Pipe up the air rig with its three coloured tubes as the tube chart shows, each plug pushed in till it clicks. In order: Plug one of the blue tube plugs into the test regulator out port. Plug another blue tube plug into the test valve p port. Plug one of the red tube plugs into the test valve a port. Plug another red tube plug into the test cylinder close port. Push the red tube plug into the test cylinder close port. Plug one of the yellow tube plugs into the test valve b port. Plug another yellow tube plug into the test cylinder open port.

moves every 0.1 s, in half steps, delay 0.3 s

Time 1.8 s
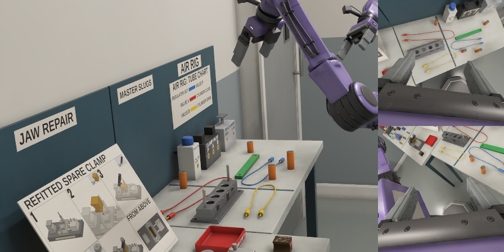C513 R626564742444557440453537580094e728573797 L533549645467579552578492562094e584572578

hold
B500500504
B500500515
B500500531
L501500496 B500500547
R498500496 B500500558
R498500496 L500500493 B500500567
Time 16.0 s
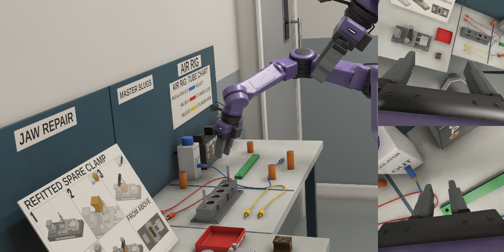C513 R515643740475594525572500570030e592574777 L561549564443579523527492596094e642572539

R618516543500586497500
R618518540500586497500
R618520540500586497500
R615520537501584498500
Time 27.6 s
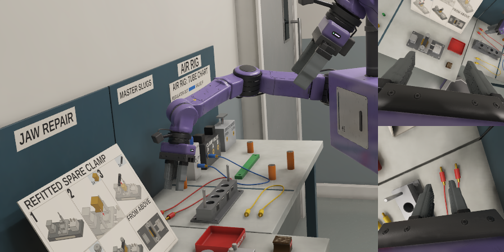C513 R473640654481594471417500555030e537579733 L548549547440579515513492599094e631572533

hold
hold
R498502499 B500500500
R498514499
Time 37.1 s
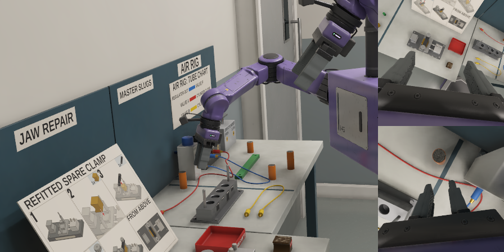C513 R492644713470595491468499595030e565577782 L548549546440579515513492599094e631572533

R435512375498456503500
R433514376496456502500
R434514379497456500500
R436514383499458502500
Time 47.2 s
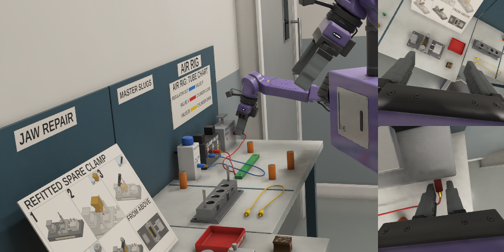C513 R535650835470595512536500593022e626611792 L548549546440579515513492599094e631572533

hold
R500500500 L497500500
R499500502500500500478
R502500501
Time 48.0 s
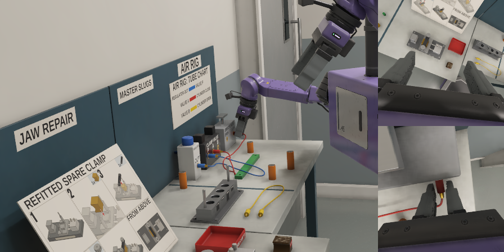C513 R535652834470595512536500593022e627612792 L548549546441579515513492599094e631572533

R500500500
R496500502
R492500501
R485500503500500503500
R475500506
R468500509
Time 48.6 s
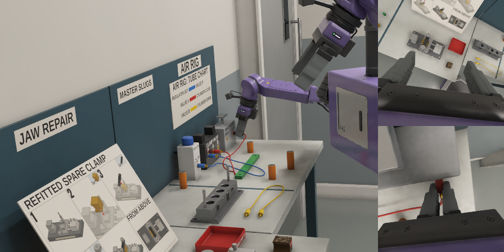C513 R535652834470595512536500593012e627612792 L548549546440579515513492599094e631572533

R462500511504500505500
R456500512 L492500504
R453500512
R454500510504498508500
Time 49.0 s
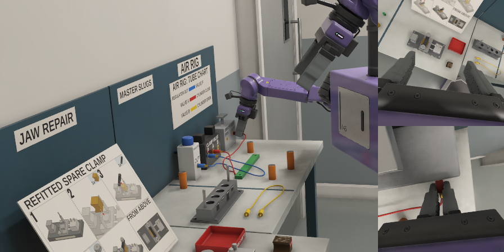C513 R535652834471595511537501593012e625611793 L549549546440579515514491599094e631572533

R460500510 L484502505
R488510503500500497500 B500500500
hold
hold
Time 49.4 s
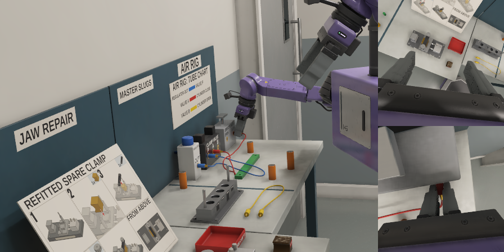C513 R534651834471595511537501593012e624611793 L550548546440579515514491599094e631572533

hold
hold
R486510502
R489508504 L488502506
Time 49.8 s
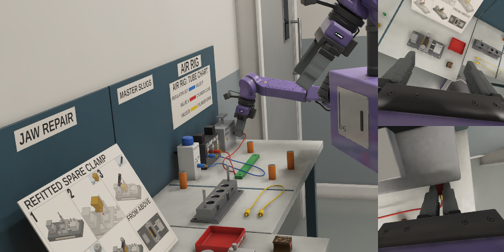C513 R534651834472595511537500593012e624610793 L549549546440579515513491599094e631572533

R492508504
R493506502
R496506502
hold
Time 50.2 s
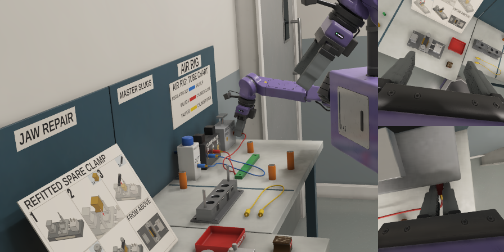C513 R534651834472595511537500593012e624610793 L549549546440579515513491599094e631572533

R499504502
R500504500
R499502502
hold
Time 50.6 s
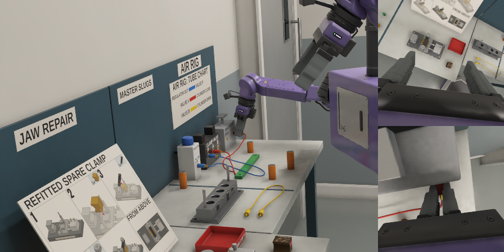C513 R534651834472595511537500593012e625610793 L548549546440579515513492599094e631572533

hold
hold
R499502502
hold
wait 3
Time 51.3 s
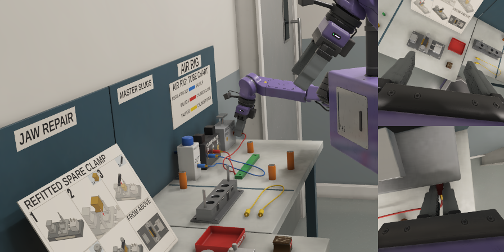C513 R534651834472595511537500593012e625610793 L548549546441579515514492599094e631572533

R502502501500500500518
hold
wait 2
R501496498
R502486497 L501500498
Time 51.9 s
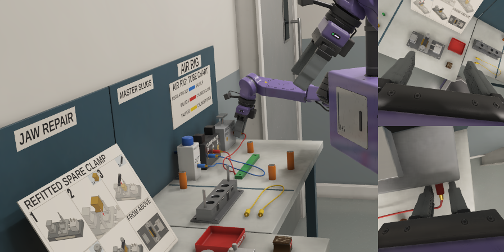C513 R535652834472595511537500593030e625610793 L547549547441579515514492599094e631572533

R507474488500498500500
R509460462500492500500
R509454429500484500500
R504466390500474500500 L501500498
R497486362500466500500
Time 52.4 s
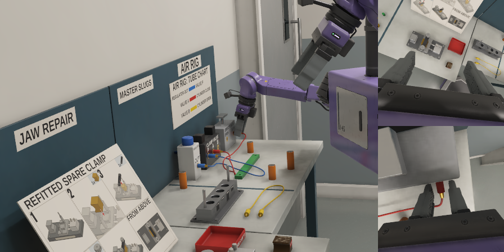C513 R535650834472595511536500593030e626610793 L548549547441579515514492599094e631572533

R493500348500462500500
R491504344500460500500
R492504343497460500500
R491502340497458500500
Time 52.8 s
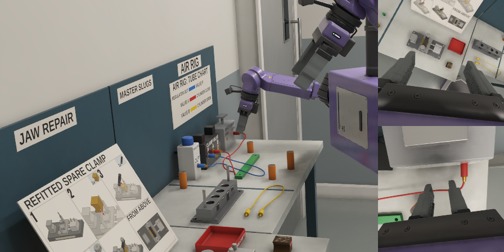C513 R536644818471595507524500597030e631610792 L548549546441579515514492599094e631572533

R491502340497458500500
R490502342500458500500
R490504342500460500500
R491504340498460499500
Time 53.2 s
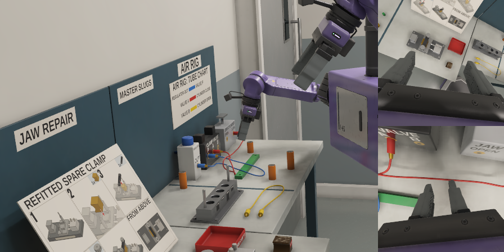C513 R534644791470595500500500600030e633611791 L548549547441579515514492599094e631572533

R491504340497460500500
R491502340497458500500
R491502340497458500500
R493502341497458500500
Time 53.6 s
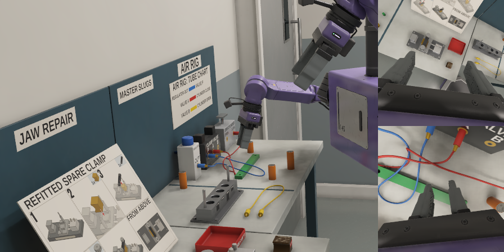C513 R533645763470595494476499597030e627610793 L548549547441579515514492599094e631572533

R493502341497460500500
R493502341499460502500
R493502341500460500500
R493504344498458499500
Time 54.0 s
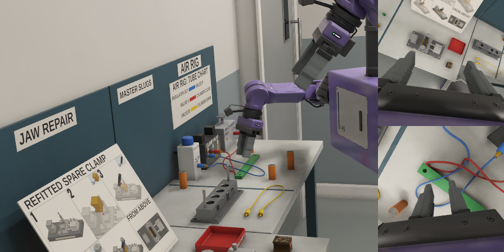C513 R531645736473595486453500588030e610604797 L548549547441579515514492599094e631572533

R493504344498460499500
R493504344497460500500e357412401
R495506342497460500500
R495508345496460499500
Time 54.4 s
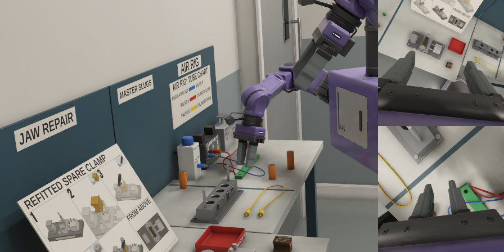C513 R530645709477595481433499575030e582585793 L548549547441579515513492599094e631572533

R495510348496462499500
R496510351496462502500
R496512356496464502500
R496512371497466500500
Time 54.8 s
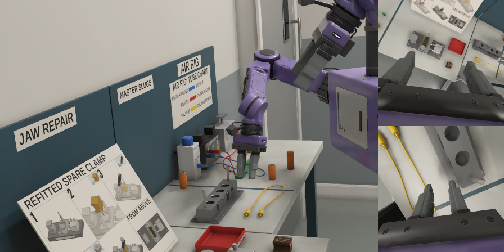C513 R528647682483596476418499557030e558571773 L548549546441579515514492599094e631572533

R496510399497474500500
R497506432497482500500
R498504466
R498500486 L500498503
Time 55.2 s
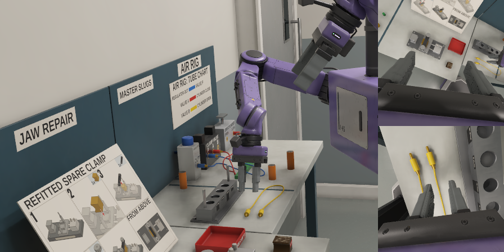C513 R528649658488595472407500538030e544570752 L548549546441579515514492599094e631572533

hold
hold
hold
R495512496500498500500
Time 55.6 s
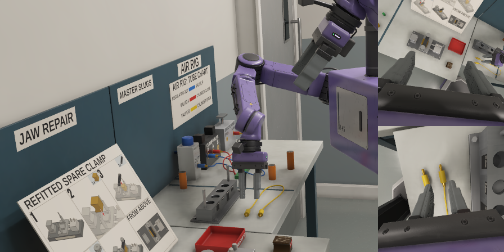C513 R527650649491595471405500530030e541571744 L548549546441579515514492599094e631572533

R492524491
R490540487500496500500
R489548484
R494544488
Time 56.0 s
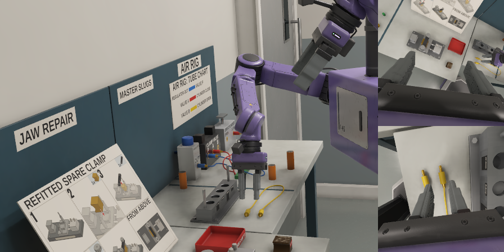C513 R527651648491595470405500530030e541571744 L548549546441579515514492599094e631572533

R496530492
R500514497
hold
hold
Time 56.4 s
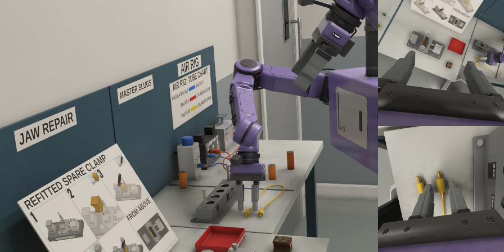C513 R525658646491595470404500528030e539575740 L547549546441579515514492599094e631572533

hold
R500502500500500500470
hold
hold
hold
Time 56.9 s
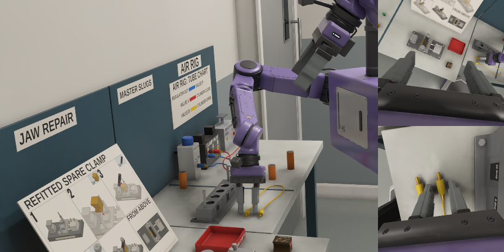C513 R525659646491595470404500528030e539576739 L548549546441579515514492599094e631572533

R500500500
R500490500
R500476503
R501450518500506500500
R501432541500512500500
R499430580500526500500
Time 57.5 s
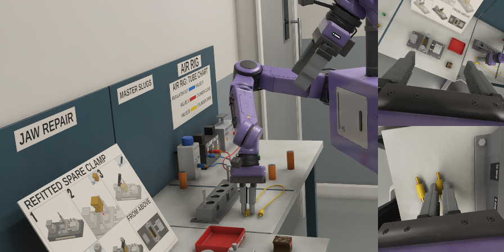C513 R525659646491595470404500528012e539576739 L548549546441579515514492599094e631572533

R498442614500540500500
R500458638500548500500
R503472651501552498500
R509482653501554498500
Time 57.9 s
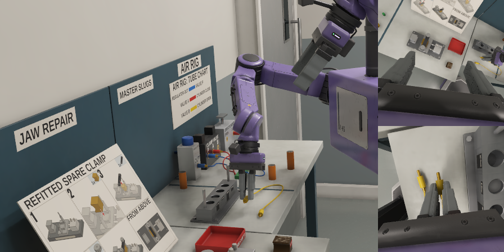C513 R525649652489595471406500535012e542570747 L548549546441579515514491599094e631572533

R513490654501554498500
R517496656503554500500
R518498657503554500500
R519502656501554498500
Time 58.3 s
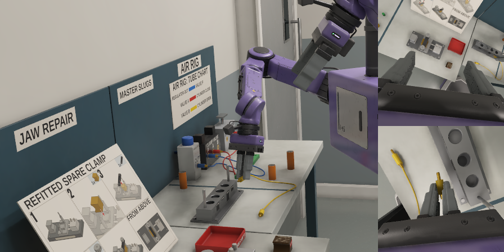C513 R525643677481595475421500561012e555569769 L548549547441579515514492599094e631572533

R516502653501554498500
R512504620502544497500
R507504570
hold
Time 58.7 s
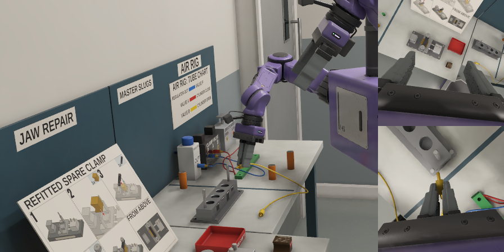C513 R528642704473595482444500583012e577580790 L548549547441579515514491599094e631572533

hold
hold
R499500502
hold
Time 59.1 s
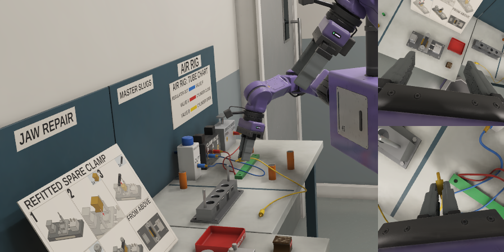C513 R530642719472595487461501592012e592593796 L548549547441579515514492599094e631572533

R499498502
R493490500500506500500
R482476497500512500500
R465454496500524500500
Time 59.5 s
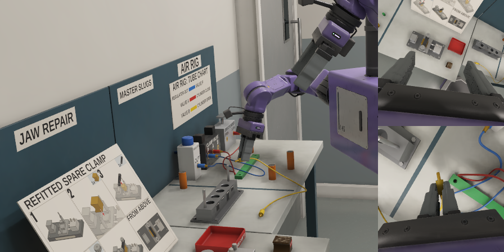C513 R530642719472595488461500592012e591593796 L548549547441579515514492599094e631572533

R450434497500534500500
R437420500499544502500
R434416507499548502500
R438428538499550502500
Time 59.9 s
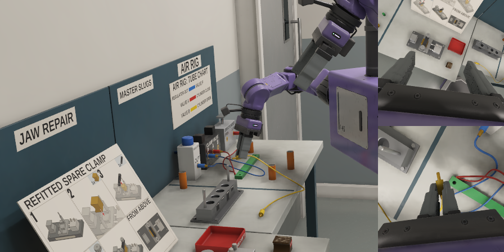C513 R527639719471595490467500594012e588589795 L548549547441579515514492599094e631572533

R449450574500548500500
R466482610502542501500
R484510629502534501500
R504530636502526501500
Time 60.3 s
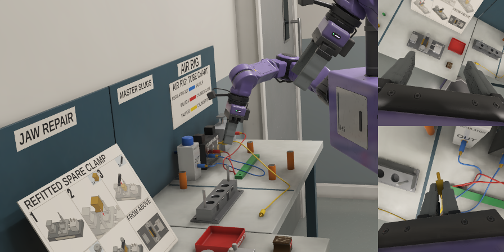C513 R516625721469595498494501600012e581578791 L548549546441579515514492599094e631572533

R518540635501524498500e581606522
R533548628501522498500e592606512
R541554624503520500500e599594502
R546560621503518500500e600584494
